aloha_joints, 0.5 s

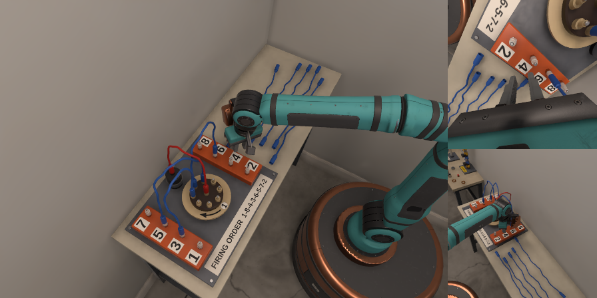R joints 4 -1 105 -4 72 54, 654 -57 125, 6 -7 -100, 84 55 1, 24. Camera 625 523 1014, 8 -53 -84, -98 -17 2
[0.071, -0.019, 1.828, -0.069, 1.263, 0.942, 0.21]

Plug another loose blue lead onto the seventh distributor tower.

[0.184, -0.121, 1.992, 0.044, 0.831, -0.095, 0.21]
